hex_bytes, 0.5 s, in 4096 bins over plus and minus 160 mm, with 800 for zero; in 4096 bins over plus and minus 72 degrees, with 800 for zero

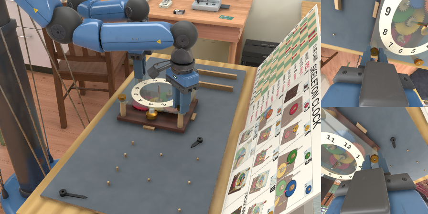R 59 584 869, 0 100 1, 55 1 -84, 24. L -72 585 1074, 0 100 0, -23 0 -97, 24. Base. Camera 685, 0 56 83, 100 0 0

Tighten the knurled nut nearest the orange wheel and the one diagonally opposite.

7FE7FF8047FE802A98FFF80D7FD8038017FBACCFF8800800800
